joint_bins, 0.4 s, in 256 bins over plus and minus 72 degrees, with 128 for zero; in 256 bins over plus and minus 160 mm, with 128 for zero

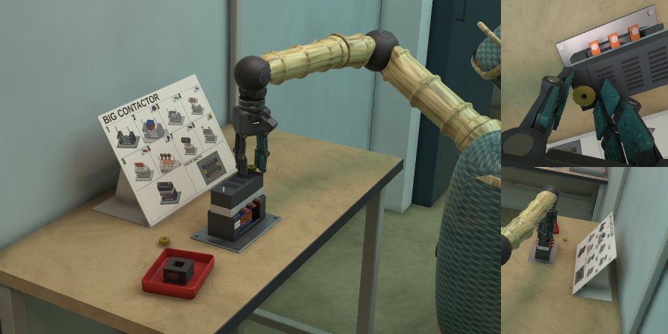R joints 117 26 84 100 -65 -92 -65, 675 36 152, 0 0 -100, 67 74 0, 37. Torso joints 441. Camera -101 1670 937, 39 -83 -40, -90 -44 1

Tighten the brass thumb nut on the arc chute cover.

126 128 130 128 127 126 111 28 128
